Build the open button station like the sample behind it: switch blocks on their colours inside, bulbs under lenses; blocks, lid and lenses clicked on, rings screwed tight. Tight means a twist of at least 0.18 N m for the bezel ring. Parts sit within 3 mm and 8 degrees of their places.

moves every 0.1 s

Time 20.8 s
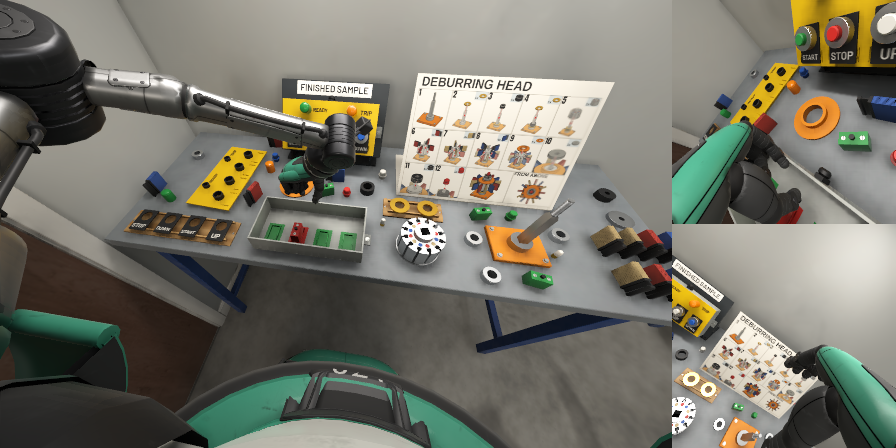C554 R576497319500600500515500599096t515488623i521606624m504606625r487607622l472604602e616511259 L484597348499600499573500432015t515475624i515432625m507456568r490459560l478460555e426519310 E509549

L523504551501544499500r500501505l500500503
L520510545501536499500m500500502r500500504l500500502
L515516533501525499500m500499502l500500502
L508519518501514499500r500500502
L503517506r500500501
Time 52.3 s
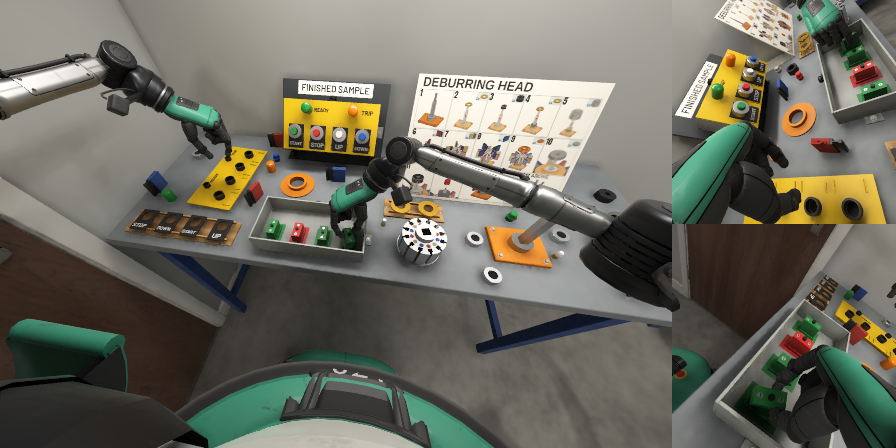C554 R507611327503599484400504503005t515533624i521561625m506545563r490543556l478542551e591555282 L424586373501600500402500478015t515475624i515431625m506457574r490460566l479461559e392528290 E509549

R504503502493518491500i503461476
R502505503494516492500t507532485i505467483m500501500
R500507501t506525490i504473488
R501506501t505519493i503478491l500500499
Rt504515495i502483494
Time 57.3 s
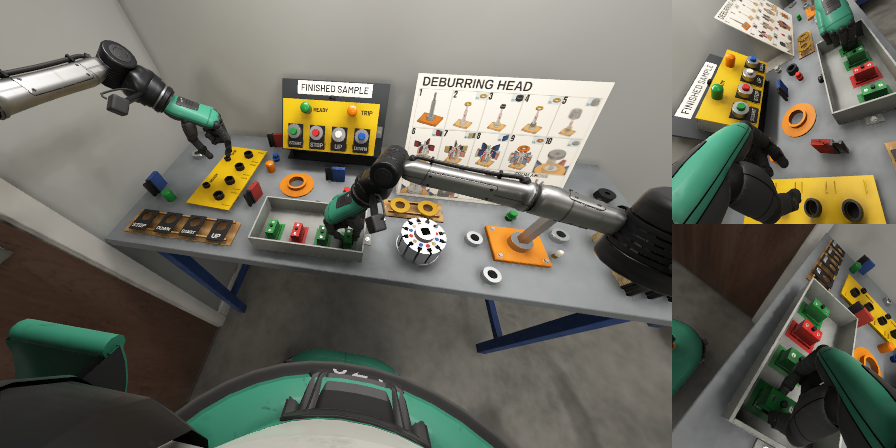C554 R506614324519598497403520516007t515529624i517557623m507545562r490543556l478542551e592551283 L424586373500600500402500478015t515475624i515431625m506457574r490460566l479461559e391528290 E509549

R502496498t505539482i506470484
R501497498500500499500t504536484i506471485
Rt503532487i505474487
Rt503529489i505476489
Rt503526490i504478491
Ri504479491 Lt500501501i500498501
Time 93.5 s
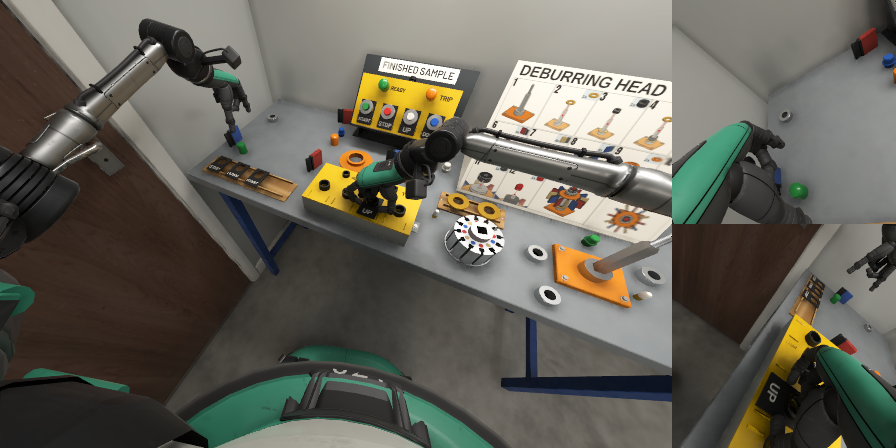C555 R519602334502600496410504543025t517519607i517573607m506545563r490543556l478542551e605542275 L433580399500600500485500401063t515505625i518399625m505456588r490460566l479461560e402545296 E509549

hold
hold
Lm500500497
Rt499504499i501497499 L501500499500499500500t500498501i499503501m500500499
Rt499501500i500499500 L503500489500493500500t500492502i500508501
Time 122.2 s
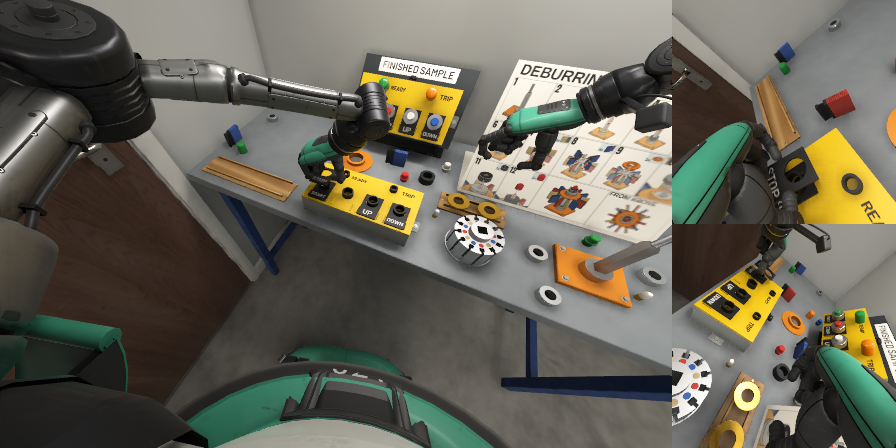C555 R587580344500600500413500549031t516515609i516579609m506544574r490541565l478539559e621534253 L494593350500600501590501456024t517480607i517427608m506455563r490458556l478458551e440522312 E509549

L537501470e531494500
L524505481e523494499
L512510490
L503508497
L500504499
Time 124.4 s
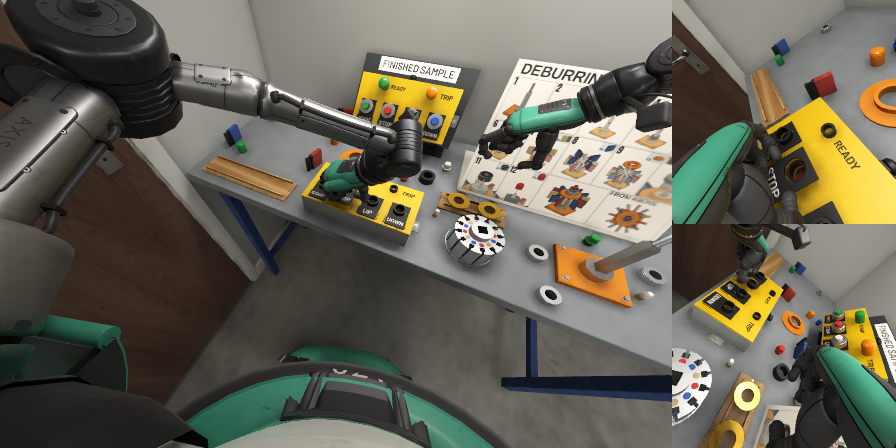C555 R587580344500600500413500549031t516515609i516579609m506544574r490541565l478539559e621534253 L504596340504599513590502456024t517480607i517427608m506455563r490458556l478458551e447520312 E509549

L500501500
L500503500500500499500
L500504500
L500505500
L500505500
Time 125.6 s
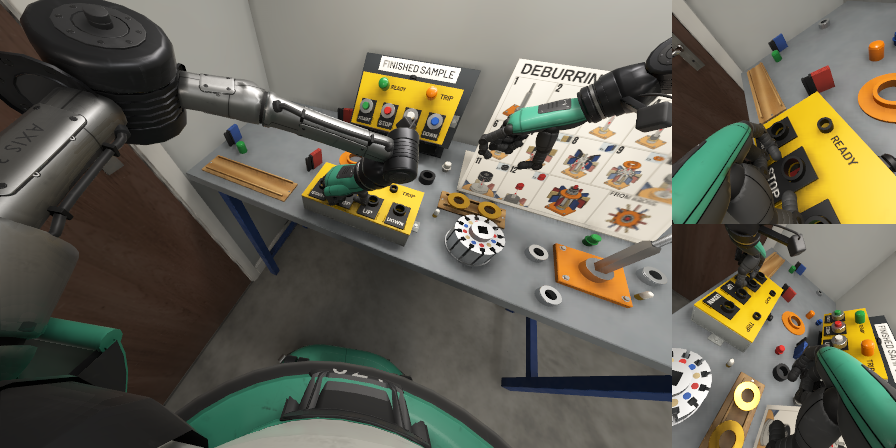C555 R587580344500600500413500549031t516515609i516579609m506544574r490541565l478539559e621534253 L505600341506599513590501456024t517480607i517426608m506455563r490458556l478458551e447522312 E509549

Rt502491511i501512513m499504522
Rt503482515i504521515m499527544
Rt498478511i505521509m500552545
Rt499483504i506510503m501556528
Rt498490500i505506500
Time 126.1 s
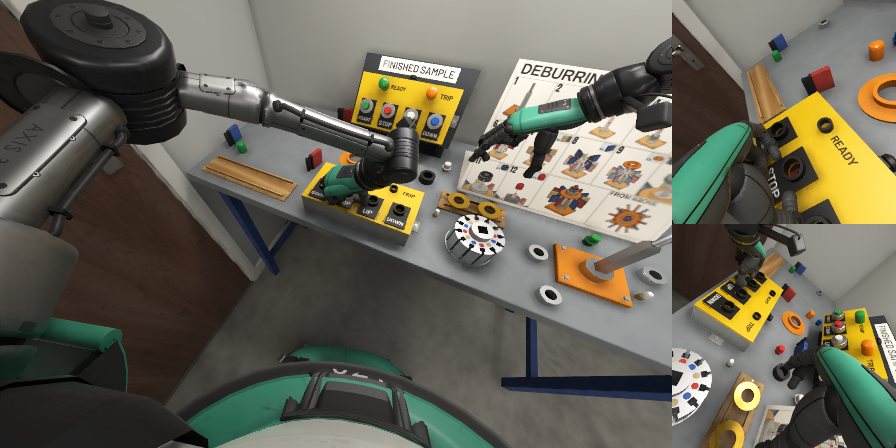C555 R587580344500600500413500549088t516492624i521603625m506588625r490541565l478539559e621534253 L505600341506599513590501456024t517480607i517426608m506455563r490458556l478458551e447522312 E509549

Rm501518500
Rt499498500
hold
R498500501500501500500t499508501i500492501m500494500 Lt500497500i500503499r500499500
R491500506500502500500t500513501i500486501m500488500 Lt500499500i500501500r500499500
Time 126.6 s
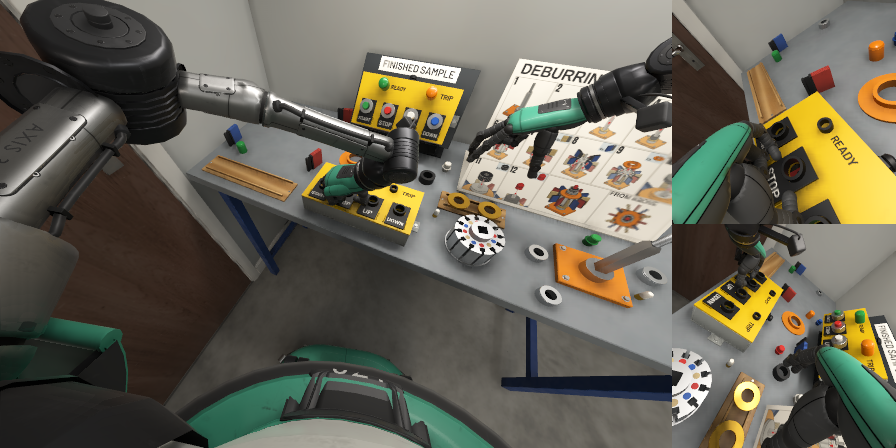C555 R587580344500600500413500550096t515489623i524604624m506605625r490541565l478539559e621534253 L505600341506599513590501456024t517480607i517426608m506455563r490458556l478458551e447522312 E509549

R482500511500503500500t500514501i500485501m500487500 Lt500501500i500499500r500501500
R474500517500506500500t500510501i500487500m500487500 Lt500502500i500498500r500501500
R468501521500508500500i500487500m500488500 Lt499503500i500497500
R464502524500510500500i500488500m500488500 Lt499505501i499495501m500501504r500500503l500501503
R461504525501512500500t500501498i500488500m500488500e486497523 L500496499t499505502m500500506r500501503
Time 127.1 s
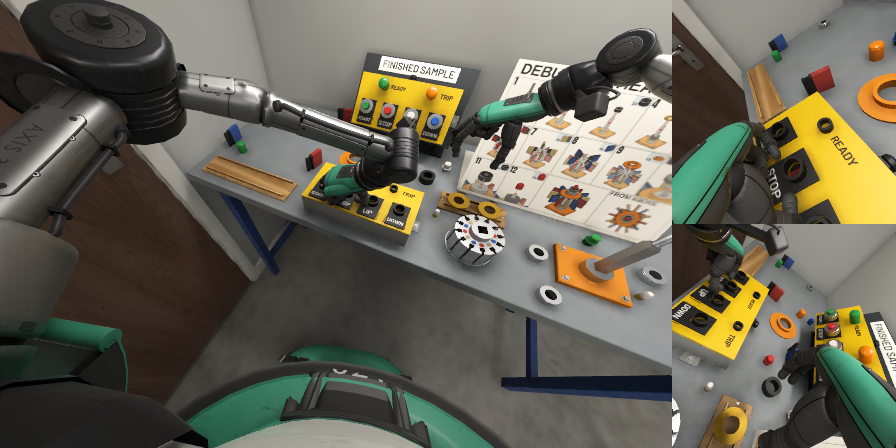C555 R574580353500600499419500559063t515504625i524581625m506584625r490541565l478539559e617535261 L505600341506599513590501456029t516483607i516423608m506455564r491458557l478458551e447522312 E509549

R460506526501513500500t500506499i500489500m500488500 L500486499t499503501m500500506r500501507l501502506
R460509526501514500500t500509499i500495500m500490500 L497473503500502500500m500500506l500501503e493483498
R461515525500514500500t500510500i500496500m500495500 L489463513499507500500m500501505l500500503e480475496
R464521523500513500500t500512500i500498500m500497500 L478461525499512500500m500501504r499500502l500500502
R471526519500511500500t500508500i500499500m500500501 L467468537498517501500r499500502
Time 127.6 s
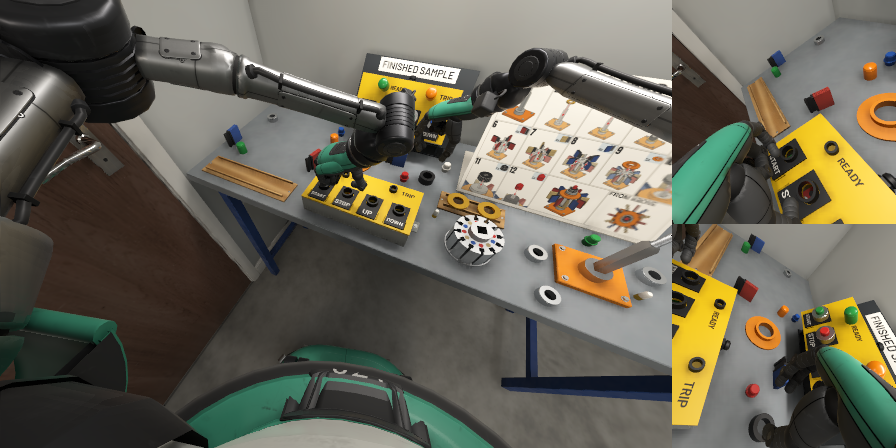C555 R555587366500600499435501576041t515515625i524571625m506571625r490541566l478539559e607535273 L500587345507599511585500448032t515486608i516421609m506456573r490459564l478460557e440514311 E509549

R478528514501509500500t500503500i500497500m500497500 L461479545498520502500m500500501
R486528510501507500500t500501500i500499500m500499500 L458487549498523502500m500500501r500500502l500500501
R491526506501505500500t500501500 L458492549498525502500e457497487
R497522503500503500500t500507499i500498499m500498499r500500499l501500499 L458495549498527502500e462499487
R498516500500502500500t500504500i500501500m500501500r500499501l501500500 L458498549499528503500l501501501e466503487
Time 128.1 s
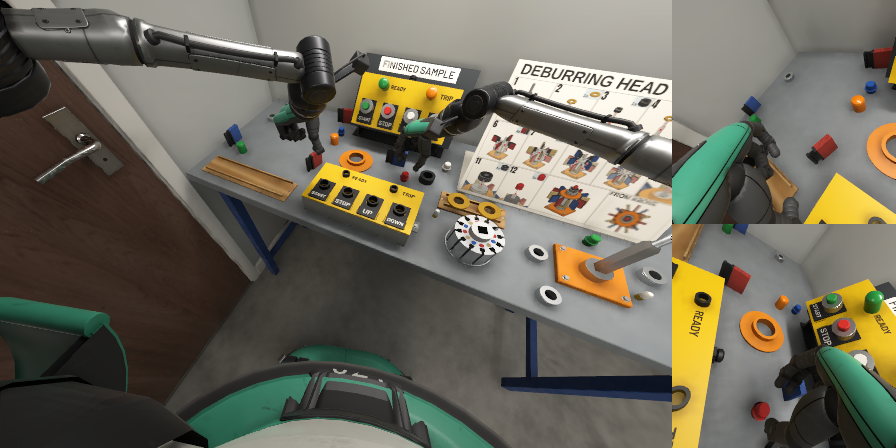C555 R548600370500600500443500582034t515520624i524569625m506570625r490541565l479539559e601539278 L481580369507600504558500419032t515486608i516421609m506457574r490460566l478460559e419511305 E509549

R500508500t500503500i500499500m500499500r500499500 L457499550499529503500e471506489
Ri500502500m500502500r500500501 L457500550499528503500
Ri500501500m500501500 L457500549499527502500
L458501549500526502500
L458501549500524502500
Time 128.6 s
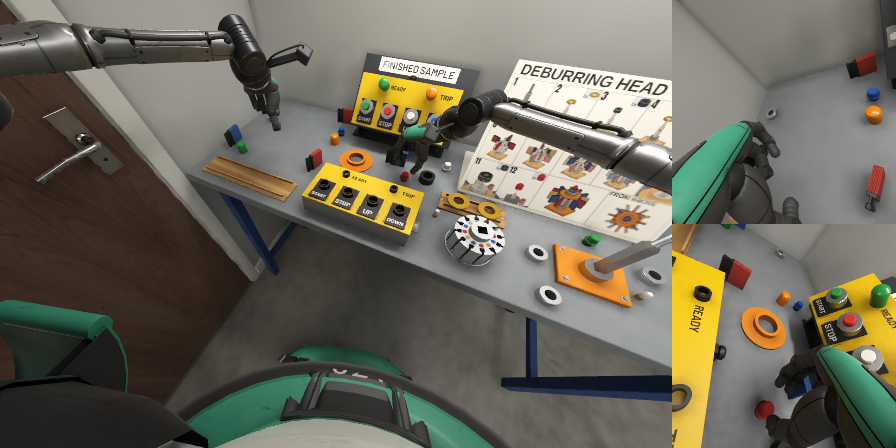C555 R548602370500600500444500583032t515523624i524570625m506570625r490540566l479539559e601540278 L460580393503600500515499401032t515486608i516421609m506457574r490460566l479461560e410516302 E509549

L460501547501522502500
L464501542501517502500
L471501535501513501500
L479500526500508501500
L487500518500505500500
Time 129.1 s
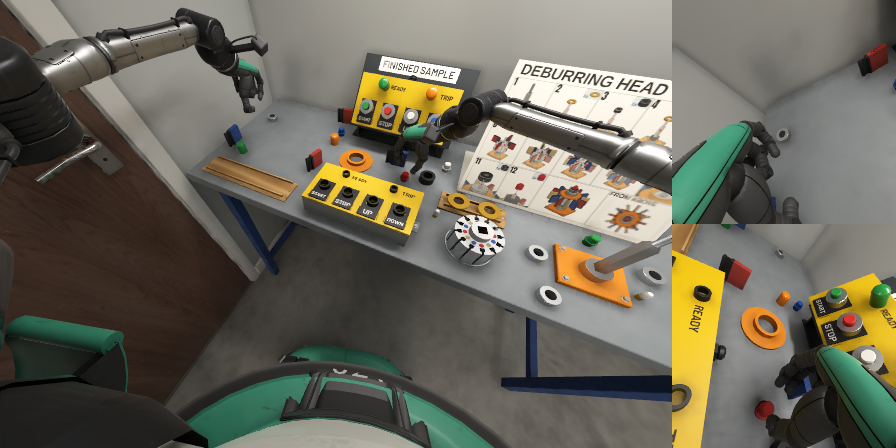C555 R548602370500600500444500583032t515523624i524570625m506570625r490540566l479539559e601540278 L443580412500600499487499401032t515486608i516421609m506457574r490460566l479461560e418525307 E509549

L494500509
L498501503501501500500
hold
L500500499
hold
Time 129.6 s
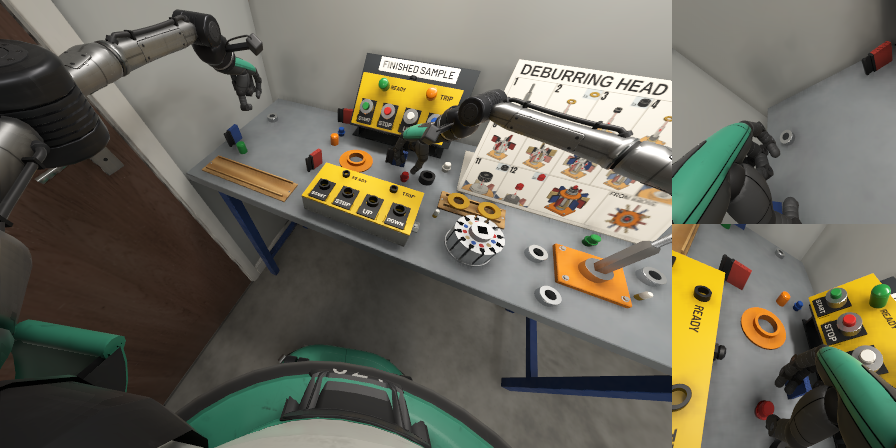C555 R548602370500600500444500583032t515523624i524570625m506570625r490540566l479539559e601540278 L441580415500600500485500401032t515486608i516421609m506457574r490460566l479461560e421527308 E509549

hold
R502508498
R503516496501500500500
R503520496
R501516498
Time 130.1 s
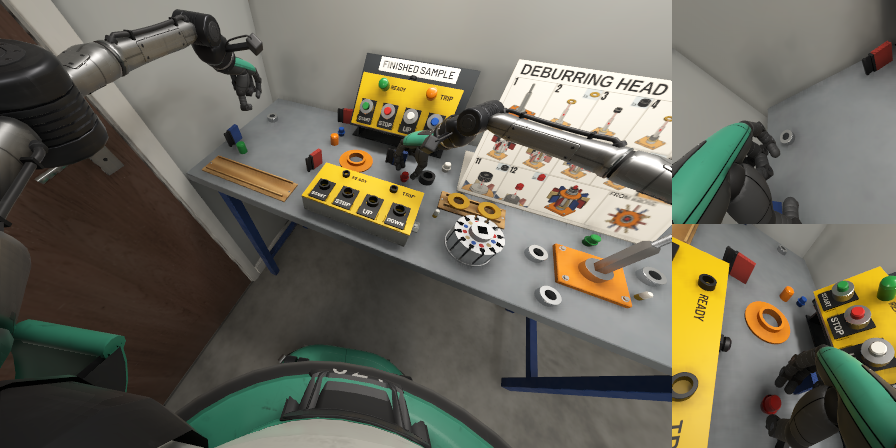C555 R549607369500600500444500583032t515523624i524570625m506570625r490540566l479539559e602542277 L441580415500600500485500401032t515486608i516421609m506457574r490460566l479461560e421527308 E509549

R500509500
R499504500
hold
hold
hold
Rt500506500i500495500m500495500
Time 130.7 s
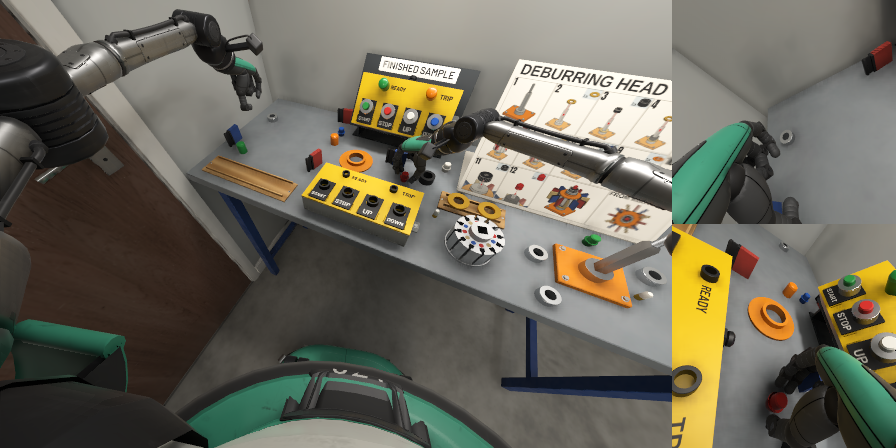C555 R549609369500600500444500583032t515523624i524570625m506570625r490540566l479539559e601544277 L441580415500600500485500401032t515486608i516421609m506457574r490460566l479461560e421527308 E509549

Rt500511500i500490500m500489500
Rt500503500i500499500m500499500
Rt501508498i499497499m500497499r500500498l500500499
Rt500499500i500497500m500497500r499500500l500499500
Rt500503499i500497500m500497500r499500500
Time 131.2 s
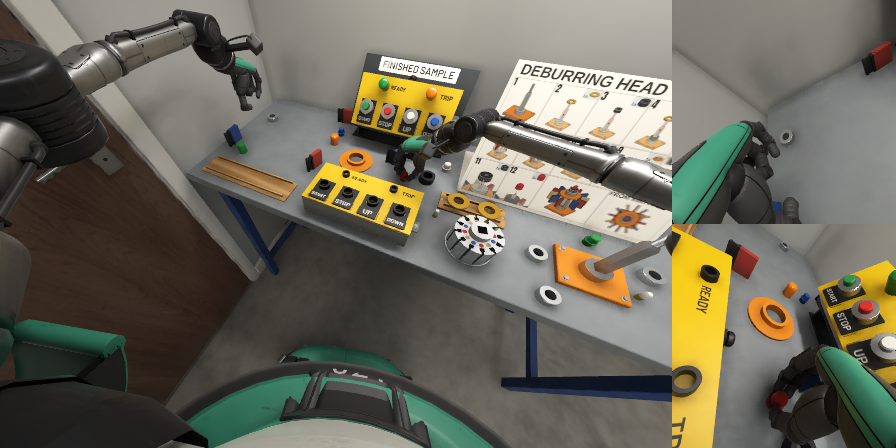C555 R549609369500600500444500583016t515531624i524563625m506563625r490540565l479539559e601544277 L441580415500600500485500401032t515486608i516421609m506457574r490460566l479461560e421527308 E509549

Rt500504499i500497499m500497499r500500499l500500499
Rt500506498i500499499r500500497l500501498
R500494499t501506499i500498500m500498500
R500484499t500506499i499497500m500497499r500500497l500500498e503490500
R494471496t500506499i499495499m500496499l500500498
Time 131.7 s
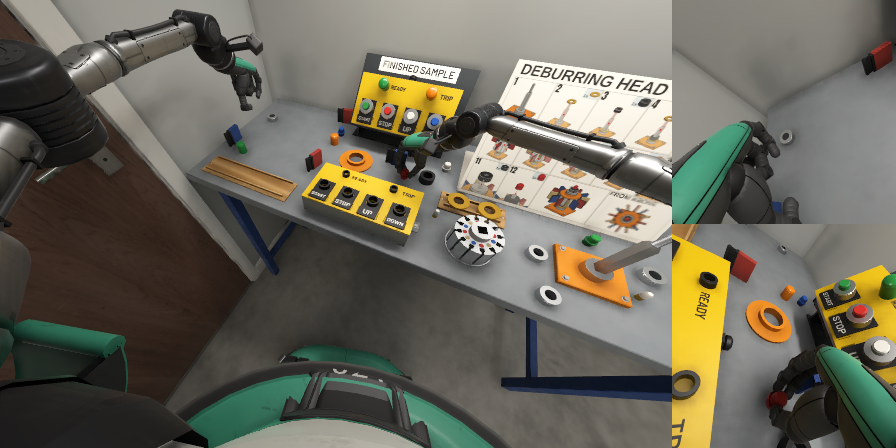C555 R549606369500600501444500583014t515534624i524563625m506562625r490540562l478540557e602542277 L441580415500600500485500401032t515486608i516421609m506457574r490460566l479461560e421527308 E509549

R485462490t500508498i499494498m500495498r500501497l501501498
R472461483t501509498m500494498l501501498
R463467476t501511497r500501498l501501498
R454477471t502512496i499494498m499493497r500501498l500500498
R450484469t502513496i499493498m499492497r500501498l500500498e493489507
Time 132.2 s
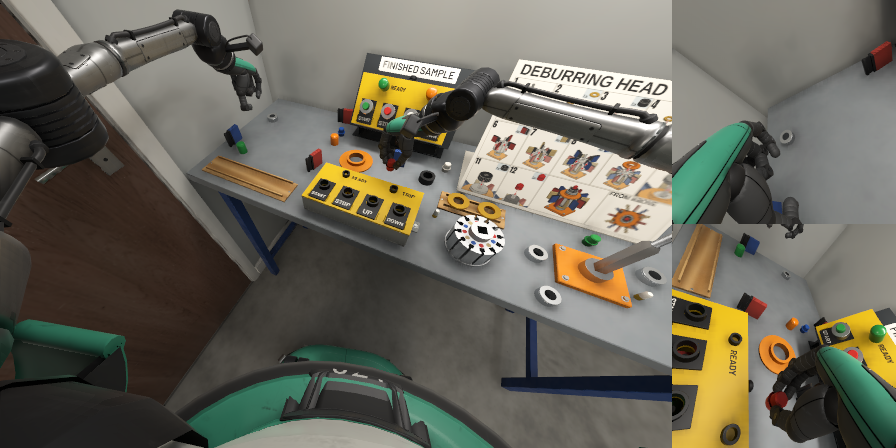C555 R532590359500600501444499583012t515534624i524562625m506562625r490541559l479541554e603535277 L441580415500600500485500401032t515486608i516421609m506457574r490460566l479461560e421527308 E509549

R449490468t502514495m499491496r500501498e489491510
R450493469e487494511
R454498471499499500500t501514495i499492498r500501498l500501498e485498512
R460498475
R472502482
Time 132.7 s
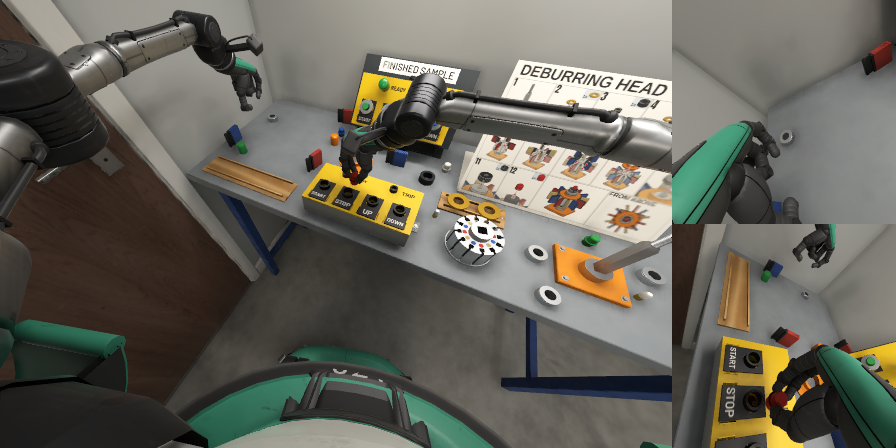C555 R509588345500600500444500583012t515534623i524561625m506561625r490543557l478542551e597532282 L441580415500600500485500401032t515486608i516421609m506457574r490460566l479461560e421527308 E509549

R484508490
R494511496
hold
hold
hold
R502502500501500502500
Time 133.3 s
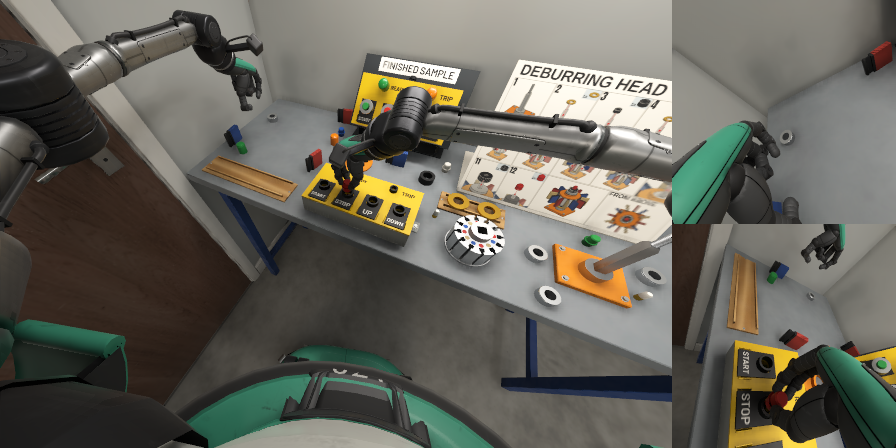C555 R507591344500600500444500583012t515534623i524561625m506561625r490543556l478542551e595534283 L441580415500600500485500401032t515486608i516421609m506457574r490460566l479461560e421527308 E509549

R503504499503500503500
R503506499
R502507500501500501500
R500508500
R500508500
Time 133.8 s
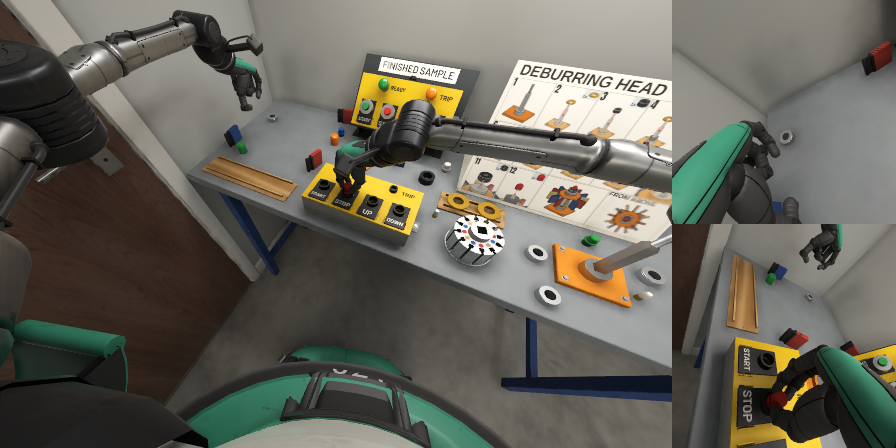C555 R507594344497600503444496583012t515534623i524561625m506561625r490543556l478542551e597536282 L441580415500600500485500401032t515486608i516421609m506457574r490460566l479461560e421527308 E509549

hold
hold
R500500500
hold
hold
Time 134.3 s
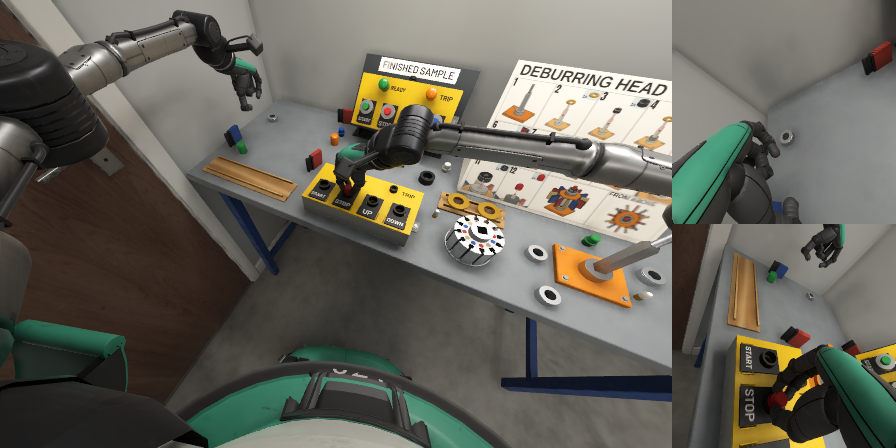C555 R507595344497600503444496583012t515534623i524561625m506561625r490543556l478542551e597537282 L441580415500600500485500401032t515486608i516421609m506457574r490460566l479461560e421527308 E509549

Rt501507498i499496499m500496498
Rt500501500i500501500m500500501
Rt500499500m500501500
Rt500499500i500502500m500502500
Rt500498500i500502500m500503500
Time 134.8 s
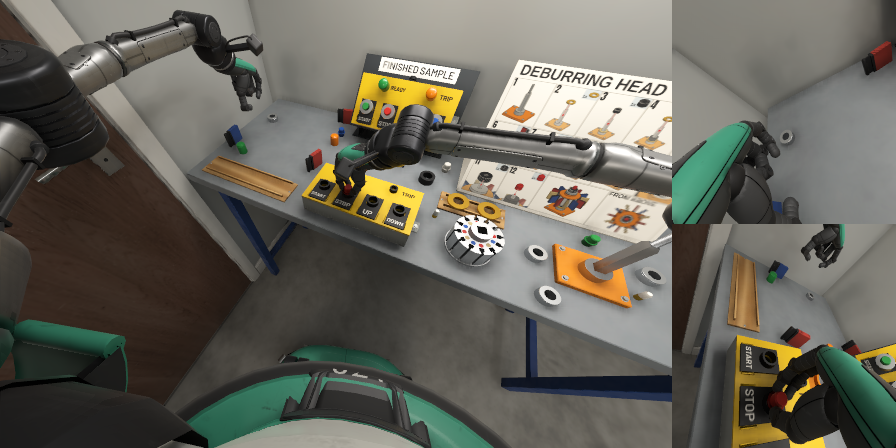C555 R507595344497600503444496583015t515532624i524563625m506562625r490543556l478542551e597537282 L441580415500600500485500401032t515486608i516421609m506457574r490460566l479461560e421527308 E509549

Rt500498500i500503500m500504500
Rt500492500i500507500m500509500r500499502l500499503
Rm500510500r500497504
Rm500505500r500498506l501498506
Rr500499504
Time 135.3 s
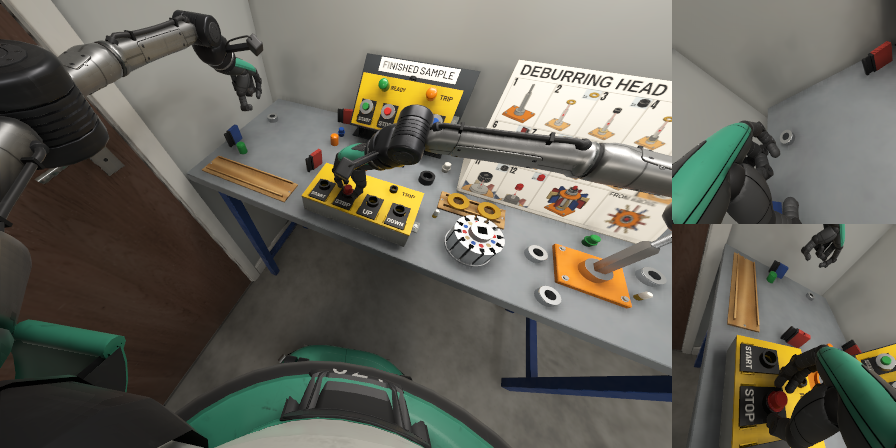C555 R507595344497600503444496583031t515525624i524570625m506572625r490540561l478540555e597537282 L441580415500600500485500401032t515486608i516421609m506457574r490460566l479461560e421527308 E509549

R502494499t500499500r500500503l500500503
R505483498r500500502l500500502
R519477496500498500500r500500502l500500502e517486489
R539481492500496500500r500500502l501499502e530487476
R557488489500494500500r500500502e539492464
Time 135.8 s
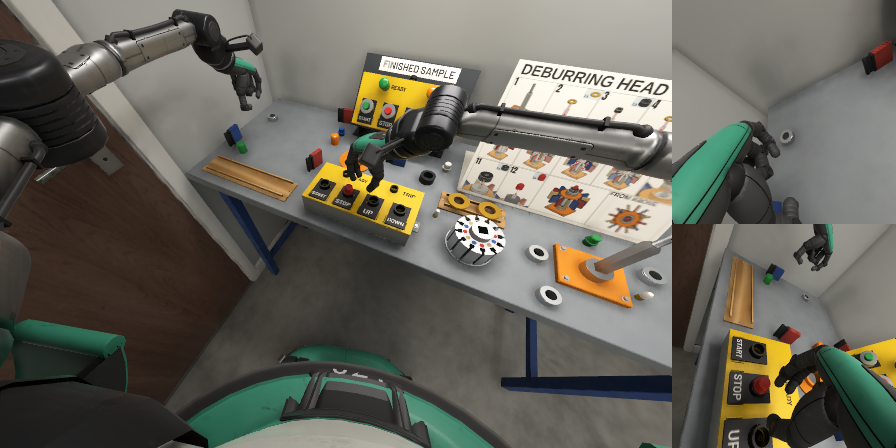C555 R518588341497600503441496581031t515524624i524570625m506571625r490540565l479539559e603533277 L441580415500600500485500401032t515486608i516421609m506457574r490460566l479461560e421527308 E509549

R565492488500492500500e541495456
R567496487499491500500e537496454
R566498488499490499500
R565499488499489499500
R566500488500488499500
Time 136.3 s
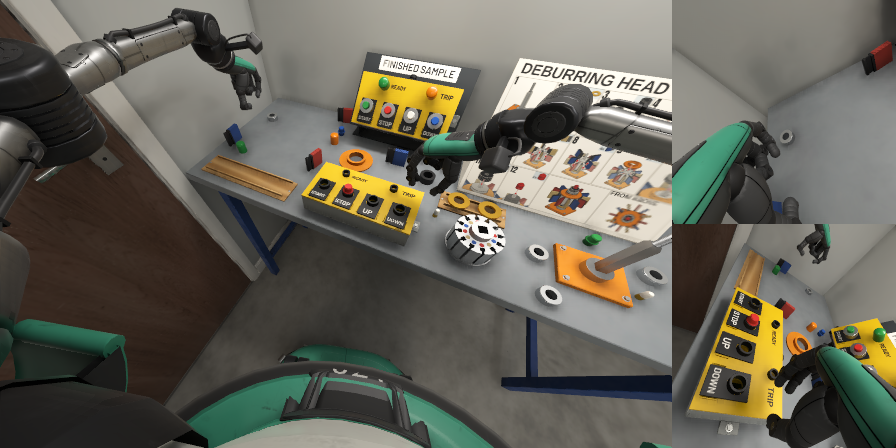C555 R550586335497600502428497570031t515524624i524570625m506571625r490540566l479539559e620531255 L441580415500600500485500401032t515486608i516421609m506457574r490460566l479461560e420526308 E509549

R567500487500487499500
R567500487499487499500
R566500487499487499500
R565500488499487499500e506496477
R565500488499487499500
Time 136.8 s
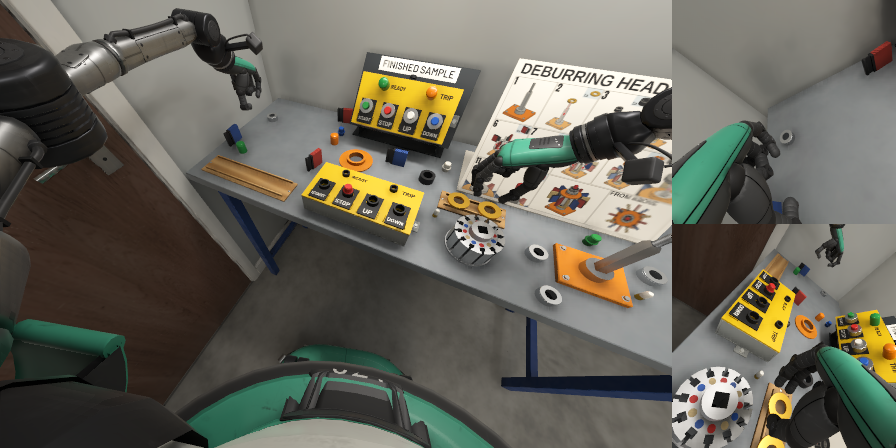C555 R583586328498600501415498553031t515524624i524570625m506571625r490540566l479539559e626532239 L441580415500600500485500401032t515486608i516421609m506457574r490460566l479461560e420527308 E509549

R565500488500487499500
R566501487500487499500
R566501488500488499500
R565502488499488499500
R565505488499489498500
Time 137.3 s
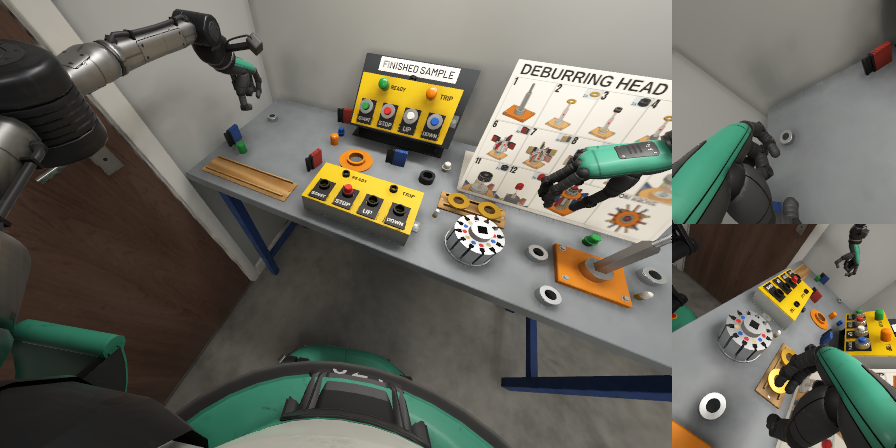C555 R615586322498600500406498534031t515524624i524570625m506571625r490540566l479539559e626532236 L441580415500600500485500401032t515486608i516421609m506457574r490460566l479461560e420527308 E509549

R564509488500490498500
R564514489500491498500e495502524
R556520490499492499500
R545526493499493499500
R529530495499495498500
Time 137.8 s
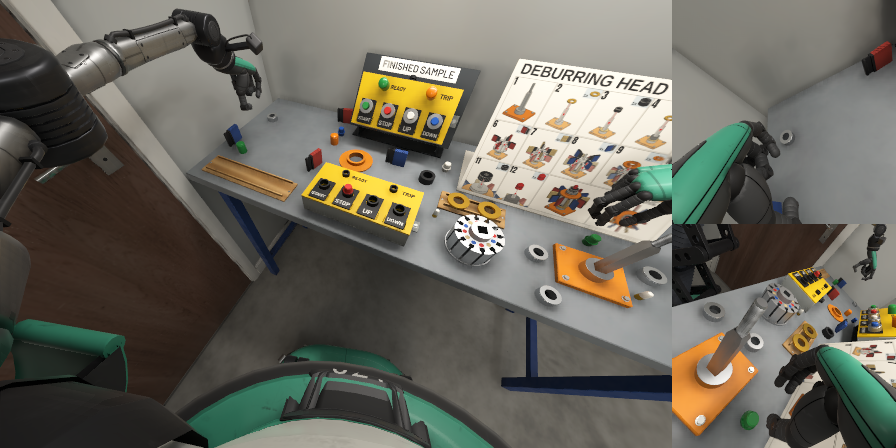C555 R643595317498600500402498521031t515524624i524570625m506571625r490540566l479539559e623535247 L441580415500600500485500401032t515486608i516421609m506457574r490460566l479461560e420527308 E509549

R514528498
R504519499
R500509500
hold
hold
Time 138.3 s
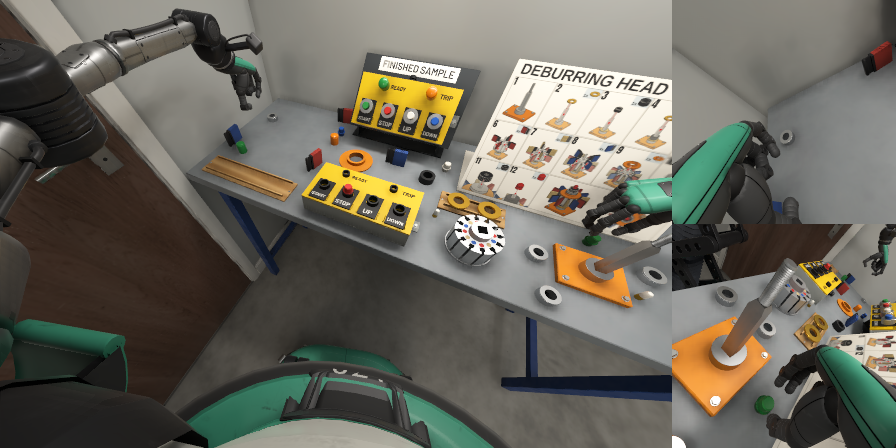C555 R645602316500600500402500519031t515524624i524570625m506571625r490540566l479539559e621538252 L441580415500600500485500401032t515486608i516421609m506457574r490460566l479461560e420527308 E509549

hold
R500508498
R500515496501499500500
R500518496
R499514498
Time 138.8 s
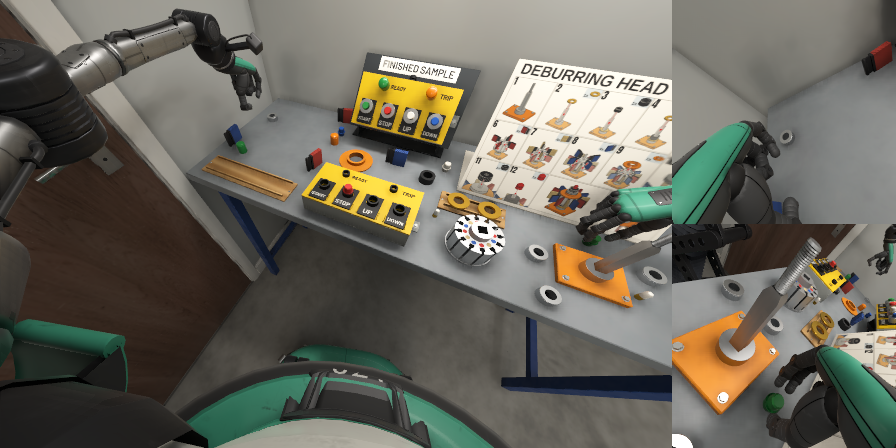C555 R645607315500600501402500518031t515524624i524570625m506571625r490540566l479539559e621540251 L441580415500600500485500401032t515486608i516421609m506457574r490460566l479461560e420527308 E509549

R499508500
hold
hold
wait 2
Rt500501500i499497500m501498500
R500500500t500507500i499492500m501492500
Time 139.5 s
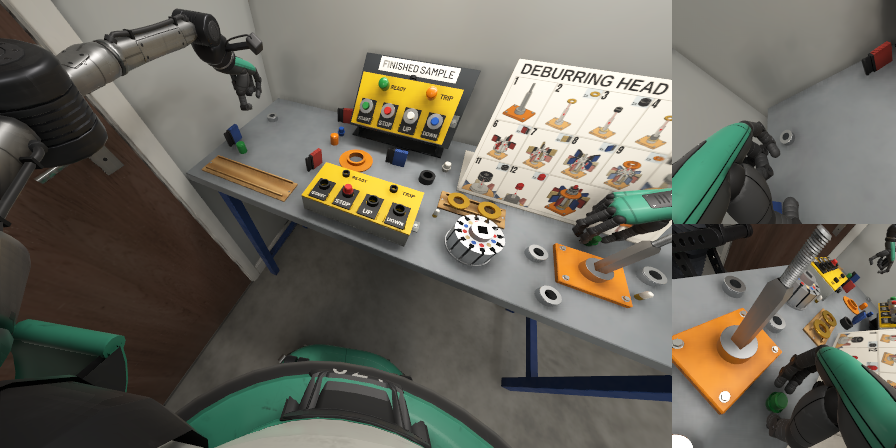C555 R645609315500600500402500518030t515524624i524569625m506570625r490540566l479539559e621541252 L441580415500600500485500401032t515486608i516421609m506457574r490460566l479461560e420527308 E509549

Rt500505500i500494500m500494500
Rt500504499i500498499m500498499
Rt500499500i500498500m500499500
Rt500502500i500496500m500496500
Rt500501501i500497501m500496501
Rt500503501i500496500m500496500
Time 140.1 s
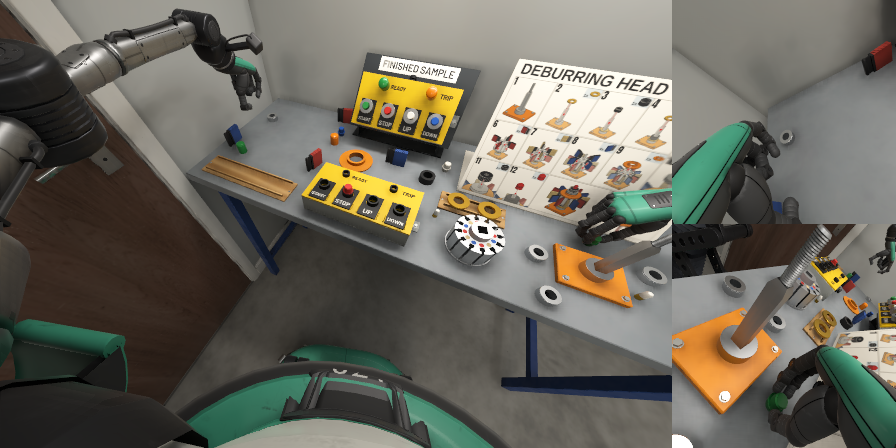C555 R645609315500600501402500518017t515529624i524562626m506562625r490540566l479539559e621541252 L441580415500600500485500401032t515486608i516421609m506457574r490460566l479461560e420527308 E509549

Rt500501500i500499500m500499500
Rt501506499i499497499m500498499r500500499l500500499
R500498500t501506498r500500497l500500498
R500488500t501508498i499495499m500496499l500500497
R497475500t500506498r500500497
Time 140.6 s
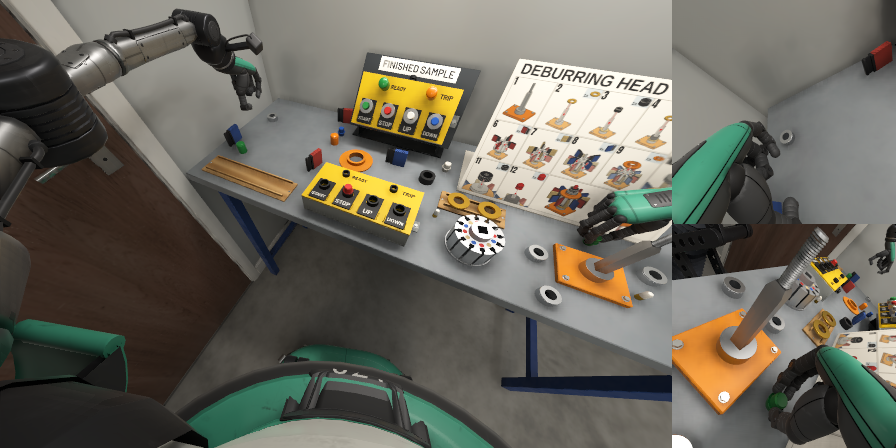C555 R645607315500600500402500518014t515532624i523561626m506561625r490540563l479539558e621540251 L441580415500600500485500401032t515486608i516421609m506457574r490460566l479461560e420527308 E509549

R488461502i500495499r500501498l500501498
R475454505
R461457508t501508498i500495498m499496498r500501499l500501499e509482480
R450465511t501509498i499495498r500501499l500501499
R442476513t501510497i499495498m500495498r499501498l500501498
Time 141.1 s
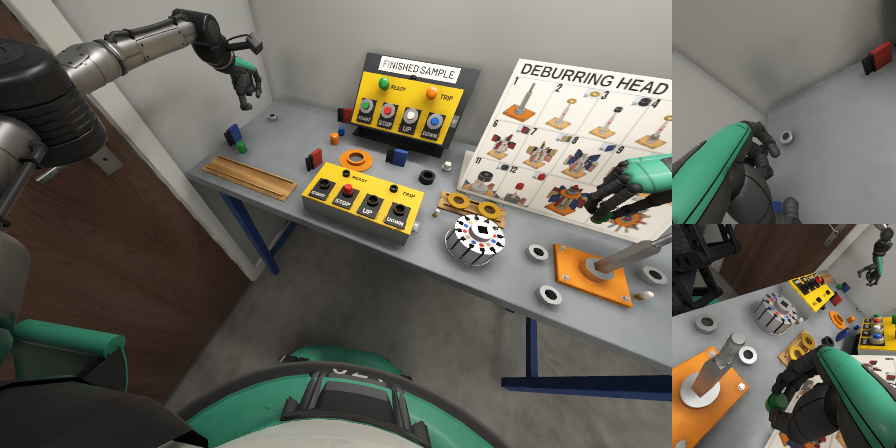C555 R631588319501600501402501518013t515531624i524559625m506560625r490541561l478540555e625532242 L441580415500600500485500401032t515486608i516421609m506457574r490460566l479461560e420527308 E509549

R439483513t501511497i499494498m500495498
R437489514t501512497r500500498
R437492514t501513496i498493498m500494497l501500499
R436496514t502514496m500493497r500501498l501500498e497498511
R436498514500500501500t502515495i498492497m500492496
